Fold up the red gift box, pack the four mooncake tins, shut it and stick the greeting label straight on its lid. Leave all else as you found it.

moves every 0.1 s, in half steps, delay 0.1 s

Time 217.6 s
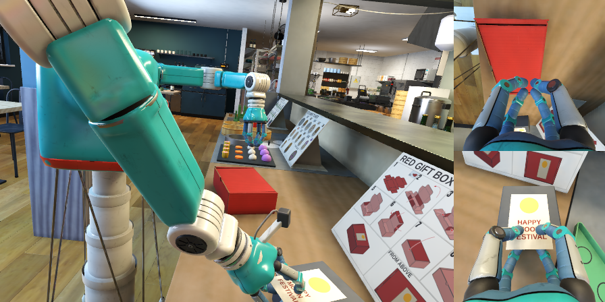C514 R536579351572564525480554418029t500479623i522500623m500522623r478500623e465483316 L532552494505599484552512584010t500511623i512500623m500488623r489500623e485499560

R496488499t500506500i495500500m500494500r505500500
R496490499t500506500i495500500m500494500r506500500
R496492499t500506500i494500500m500494500r506500500
R497492498t500506500i494500500m500494500r506500500
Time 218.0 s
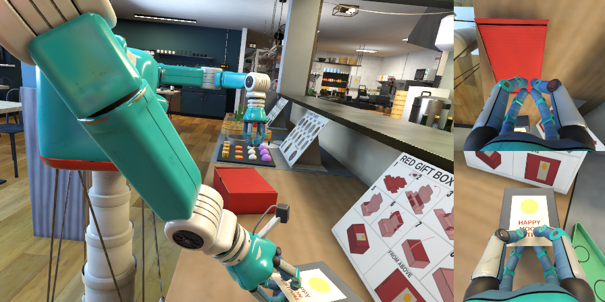C514 R535577350572564525480554418016t500486624i517500623m500516624r484500624e462483315 L532552494505599484552512584010t500511623i512500623m500488623r489500623e485499560

R497492498t500506500i494500500m500494500r506500500
R497494500t500506499i494500499m500494499r506500499
R497494500t500506499i494500499m500493499r506500499
Rt500501500i494500500r506500500
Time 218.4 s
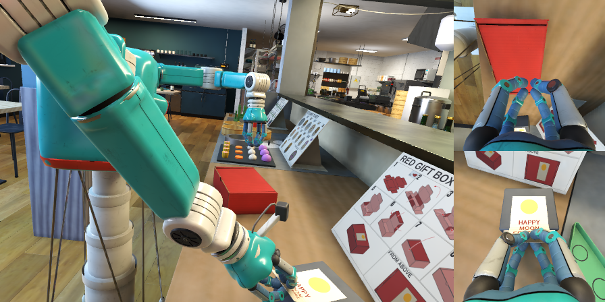C514 R535576350572564525480554418004t500493624i510500623m500510624r490500624e460483315 L532552494505599484552512584010t500511623i512500623m500488623r489500623e485499560

Ri495500500m500499500r506500500
Rt500500499i494500499m500500499r502500499
Rt500506497i494500496m500493496r506500496
R500496500t500509495i490500493m500487493r511500492
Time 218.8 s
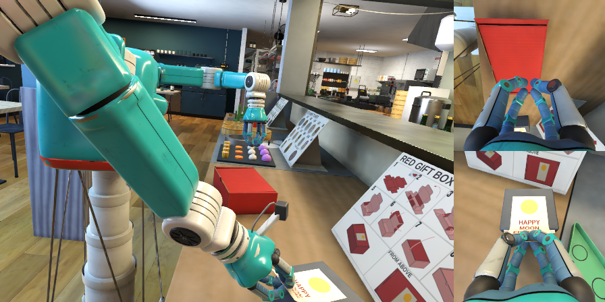C514 R535576350572564525480554418004t500492624i508500625m500509624r491500625e460482315 L532552494505599484552512584010t500511623i512500623m500488623r489500623e485499560

R498486499t500512494i486500491m500483491r516500490e493494502
R496474499m500485491e482490501
R494468498m500486492r514500492e473486500
R496462499
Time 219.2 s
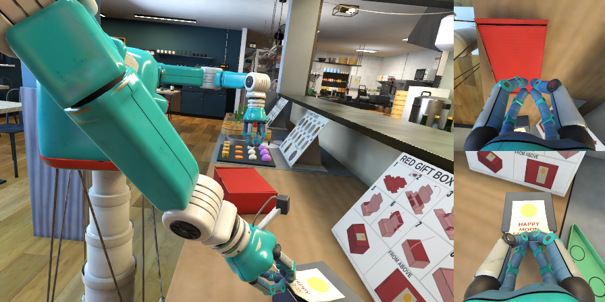C514 R535573350572565525480554418000t500494623i507500623m500507623r493500623e458481315 L532552494505599484552512584010t500511623i512500623m500488623r489500623e485499560

R497448500
R493438500
R491434498
R493434500
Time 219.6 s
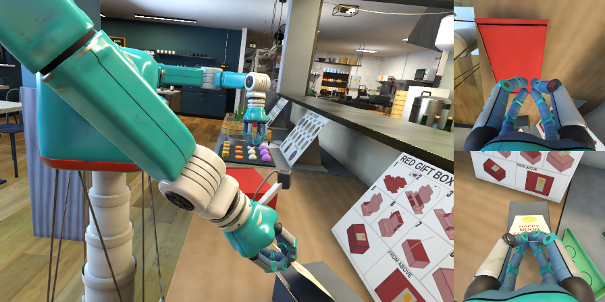C514 R533562350572565525480554418000t500494624i507500623m500507623r493500623e449476315 L532552494505599484552512584010t500511623i512500623m500488623r489500623e485500560

R496440499
R497450500
R497470500
R498488499
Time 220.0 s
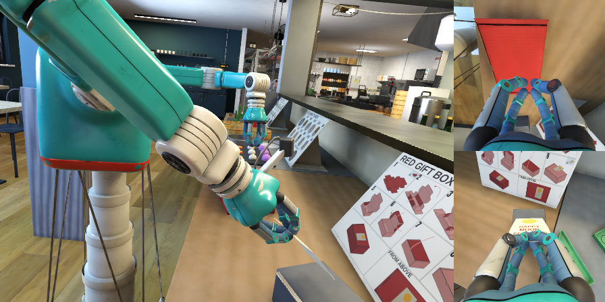C514 R532550350572565525480553418000t500494624i507500623m500507623r493500623e443467319 L532552494505599484552512584010t500511623i512500623m500488623r489500623e485500560

R500496500501500498500
hold
hold
R513496522
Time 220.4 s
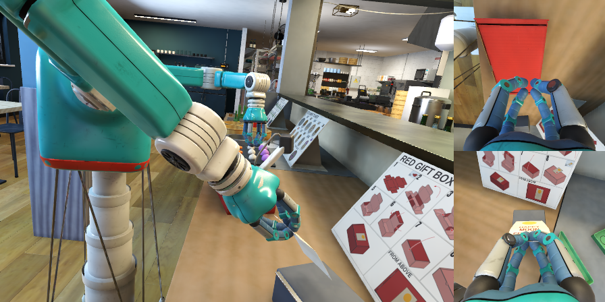C514 R532550350572564525480554418000t500494624i507500623m500507623r493500623e442467319 L532552494505599484552512584010t500511623i512500623m500488623r489500623e485500560

R527496550
R540498574500502500500e567506500
R547498587e573534492
R548498593501502498500
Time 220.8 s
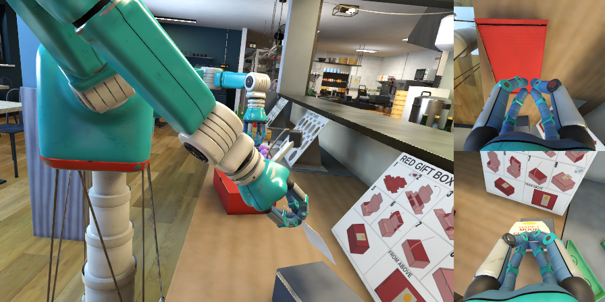C514 R539550362572565524479554418000t500494624i507500623m500507623r493500623e452467320 L532552494505599484552512584010t500511623i512500623m500488623r489500623e485500560

R550498594501504498500t500511493m500487493
R550496594
R545496593500502500500
R537496597e590596520
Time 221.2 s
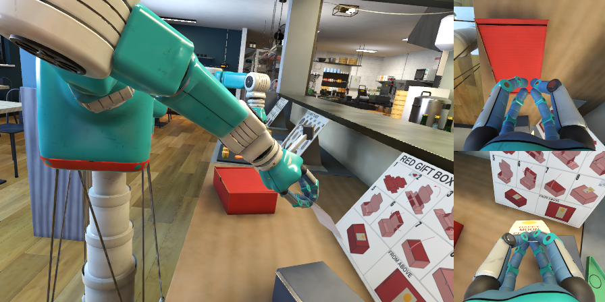C514 R550550382573565523478554419000t500494623i507500623m500507623r493500623e468485316 L532552494505599484552511584010t500511623i512500623m500488623r489500623e485499560

R530496600498502499500
R521496603
R510500604500504500500
R497498605501504498500
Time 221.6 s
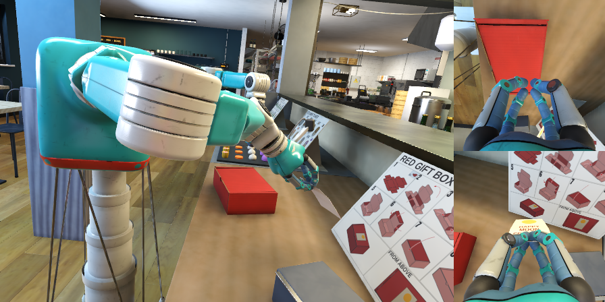C514 R556550405573565522477553419000t500494623i507500623m500507623r493500623e488505324 L532552494505599484552511584010t500511623i512500623m500488623r489500623e485499560

R484496602
R470496600501502498500
R463498597500504500500
R454498595
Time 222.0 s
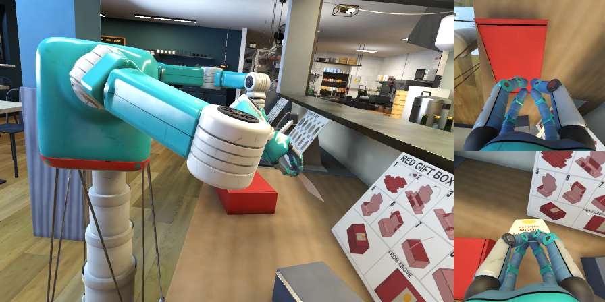C514 R551550427574564520475554420000t500494623i507500623m500507623r493500623e505518341 L532552494505599484552511584010t500511623i512500623m500488623r489500623e485499560

R448498591500502500500
R442496589
R442496589500502500500
R442498589500502500500
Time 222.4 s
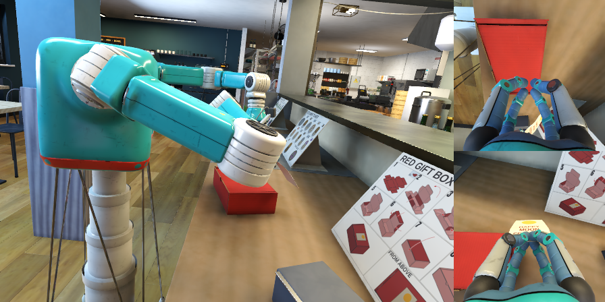C514 R540550448574565519474554420000t500494623i507500623m500507623r493500623e515525364 L532552494505599484552511584010t500511623i512500623m500488623r489500623e485499560

R443498587500502500500e510524617
R441498586500502500500e502522618
R442498584501502498500e499500612
R451496573501502498500e501472596
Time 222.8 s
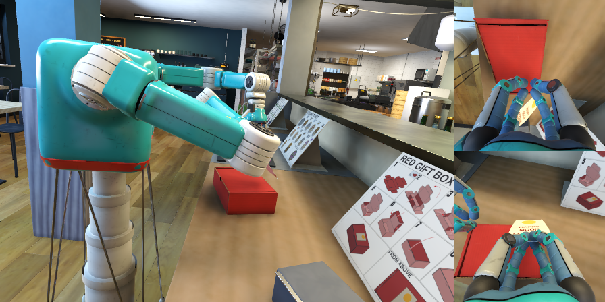C514 R527550467574565518472554421000t500494623i507500623m500507623r493500623e518530390 L532552494505599484552512584010t500511623i512500623m500488623r489500623e485500560

R464496555500502500500e502460571
R480498530e501474538
Re501492508
hold
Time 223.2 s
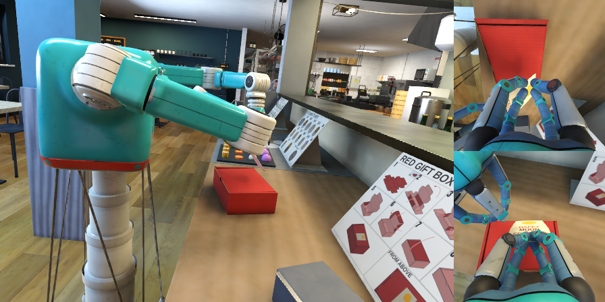C514 R521550477575564517471554421000t500494623i507500623m500507623r493500623e518524406 L532552494505599484552512584010t500511623i512500623m500488623r489500623e485499560

R498496499
R499500502
R510516507500502500500e503492500
R519534512e503488502
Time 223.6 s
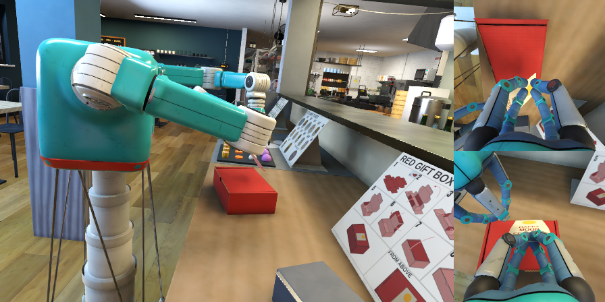C514 R521551477575564517471554421000t500494623i507500623m500507623r493500623e518524406 L532552494505599484552512584010t500511623i512500623m500488623r489500623e485499560

R514544511500502500500e499504502
R502548507500502500500e492518507
R484544501
R474538495 L497500498
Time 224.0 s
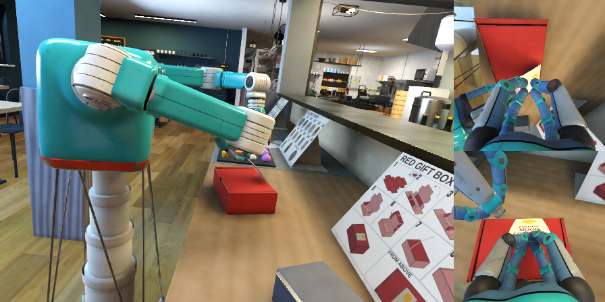C514 R524561479575564515470554421000t500494623i507500623m500507623r493500623e518524407 L532552494505599484552512584010t500511623i512500623m500488623r489500623e485499560

R469534495 L500518487497500500500
R470532493 L503540472
R473532493 L507562460497502500500
R478530493 L506576455498502499500
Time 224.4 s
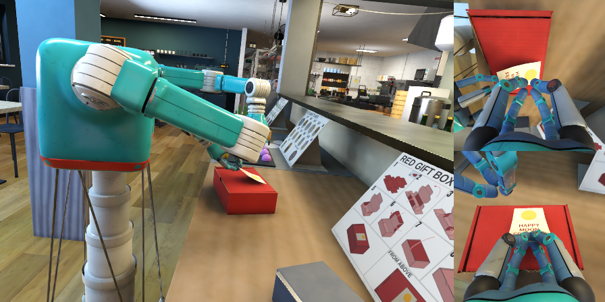C514 R517569478575564515470554421000t500494623i507500623m500507623r493500623e516529408 L532558490504598482552513584010t500511623i512500623m500488623r489500623e486502558

R481528496 L504572461501502498500
R482526497t500512493m500488493r513500493 L500562470503502500500
R488516499 L496552475507500500500
L496542479509500502500
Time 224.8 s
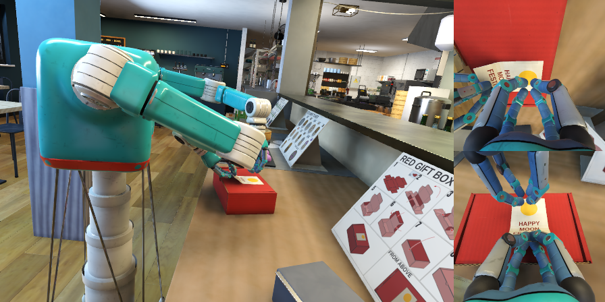C514 R514576477575564515470554422000t500494623i507500623m500507623r493500623e514534409 L533574482504599483554512584010t500511623i512500623m500488623r489500623e488512550

L498522489
hold
L497498500
hold
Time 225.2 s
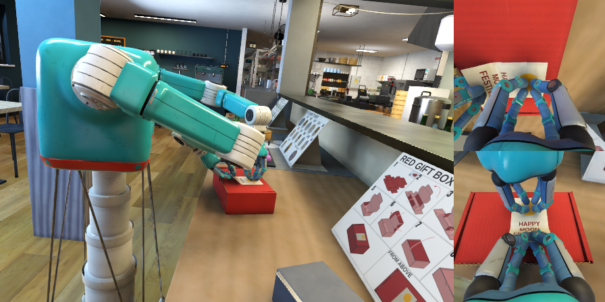C514 R514576477575564515470554422000t500494623i507500623m500507623r493500623e514534409 L533579480503599487554510584010t500511623i512500623m500488624r489500623e489515545

hold
hold
L498504499
L500510500
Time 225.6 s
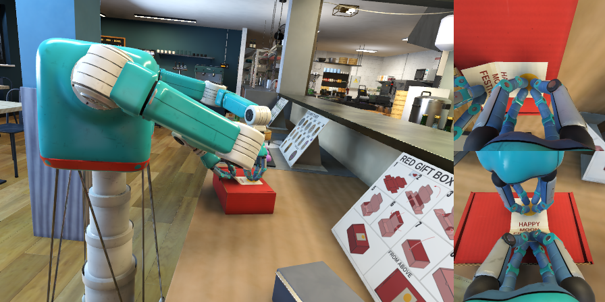C514 R514576477575564515470554422000t500494623i507500623m500507623r493500623e514534409 L533579480503599487554510584010t500511623i512500623m500488624r489500623e489515545

L497512500t500501500
L497514500
Lt500502501
Li501500501
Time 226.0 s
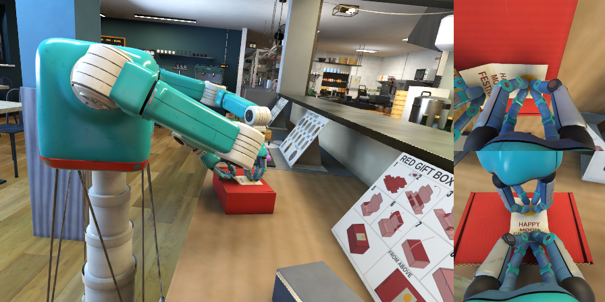C514 R514576477575564515470554422000t500494623i507500623m500507623r493500624e514534409 L533579480504599487554509584009t500510622i511500622m500488624r489500623e489515545

Lt500503502
hold
Lt500504502i502500502
hold
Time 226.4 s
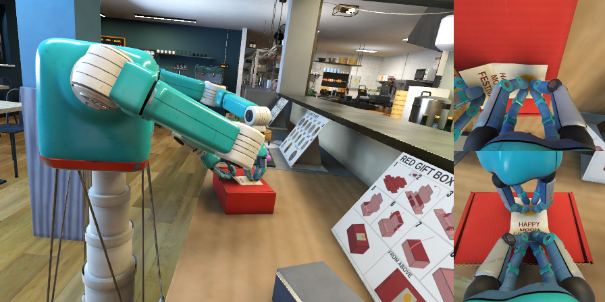C514 R514576477575564515470554422000t500494623i507500623m500507623r493500624e514534409 L533579480504599487554509584009t500510622i510500622m500488624r489500623e489515545

Li503500502
Lt500505503
hold
Li504500502
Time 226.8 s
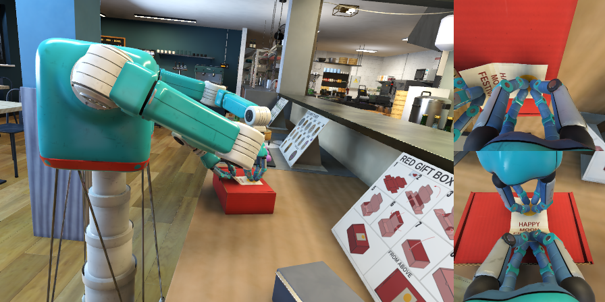C514 R514576477575564515470554422000t500494623i507500623m500507623r493500624e514534409 L533579480504599487554509584009t500510622i510500622m500488624r489500623e489515545

Rt500509494i490500494m500491495r510500494 Lt500506504
Rt500503498i496500498m500497498r503500498
Rt500499500i501500500m500501500r499500500 Li505500503
Rt500498500i502500500m500502500r498500500 L497512498t500508504
Rt500497500i503500500m500504500r497500500
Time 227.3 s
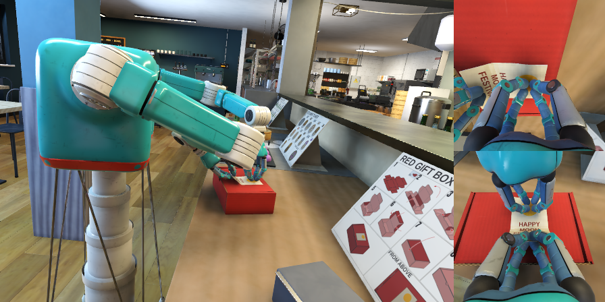C514 R514576477575564515470554422002t500493623i508500623m500507623r492500624e514534409 L533579480504599487554509584008t500510623i511500623m500488624r489500623e489515545

Rt500496500i504500500m500505500r496500500 Lt500508503
Rt500488500i511500500m500513500r488500499 Lt500509503i505500502
Rm500515499
Rm500515500r492500500 Lt500509503i506500502
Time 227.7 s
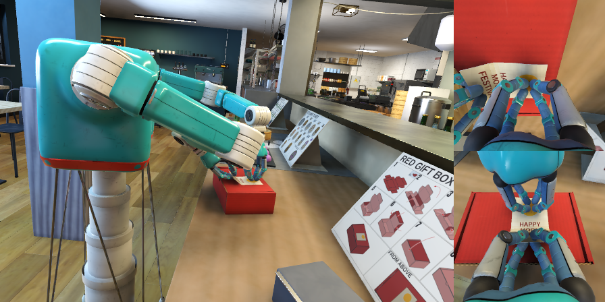C514 R514576478575564516470554422010t500487624i512500623m500511623r487500624e514534409 L533579480504599487554509584009t500510623i511500623m500488624r489500623e489515545

Rm500513500
Rr499500500 Lt500509504
Rm500510501 Li506500503
Lt500510504
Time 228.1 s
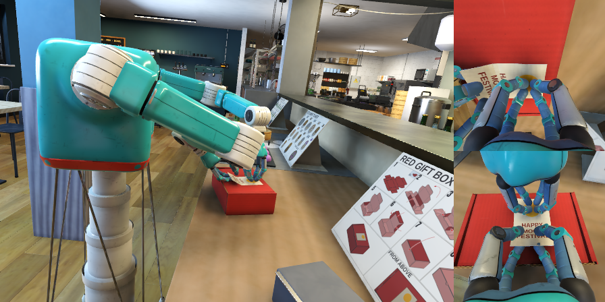C514 R514576478575564516470554422028t500479623i520500623m500520621r480500623e514534409 L533579479503599486554510584009t500511622i511500622m500488624r489500623e489515545

R499498494m500507502 Li507500503
hold
R499498494m500505502 L499514504
R489498492m500505502 Lt500511505
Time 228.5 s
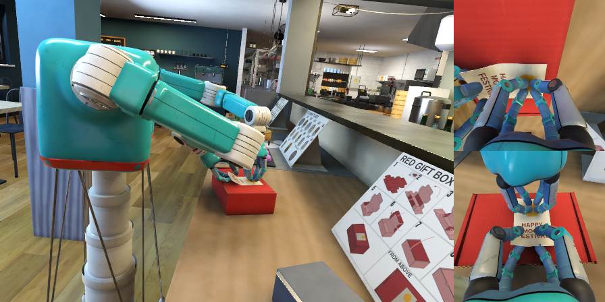C514 R513576478575564516470554422030t500479623i520500623m500523622r480500623e514534409 L533579479503599486554510584009t500511622i511500623m500488624r489500623e489515545

R477496490m500504502
R469486492499500504500m500503502 Li507500504
R466470489498500506500m500498500
R481460478498500509500m500495499 L499512504t500512505
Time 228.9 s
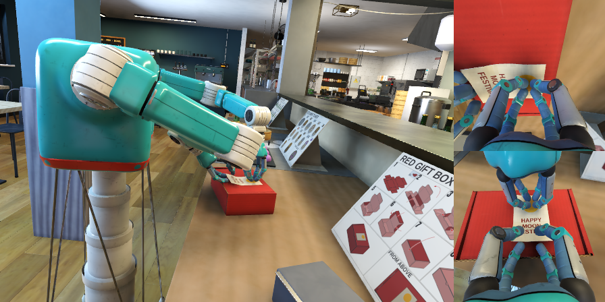C514 R509575476574565516469554422034t500479623i520500623m500526624r480500623e513535410 L533579479503599486554510584009t500511622i511500623m500488624r489500623e489515545

R496452462498502513500m500494499e525460476 L499514504
R511448438499504522500m500496499e540426450
R523450422500504530500e543408415 Li508500504
R536460412503510540500e534408381 L499514504
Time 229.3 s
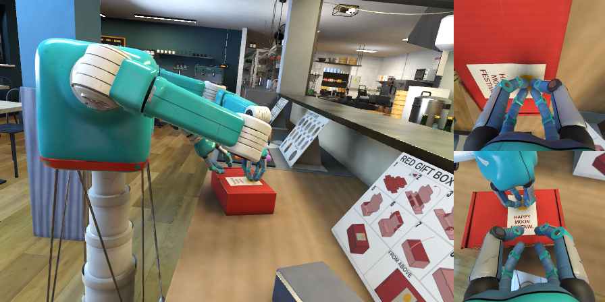C514 R507565468567573514463550421029t500479623i520500623m500521624r480500623e518526404 L533579479504599486554510584010t500511623i511500623m500488623r489500623e489515545

R542468409505516546500e515432356 Lt500512505i508500503
R547472410509518549500e490460346
R548474409507518550500e472472350
R549474407504520548500e462476370 Lt500512504i508500503
